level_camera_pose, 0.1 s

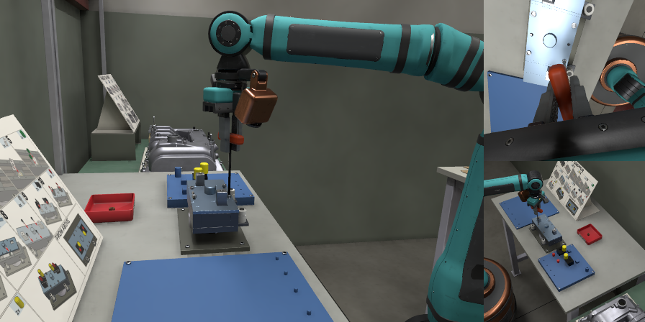R -19 157 797, 0 100 0, 78 0 62, 17. Camera 1241, 1 23 97, 100 -3 0
R495539449500600500578500562017

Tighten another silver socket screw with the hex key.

R495539449500600500584500554000
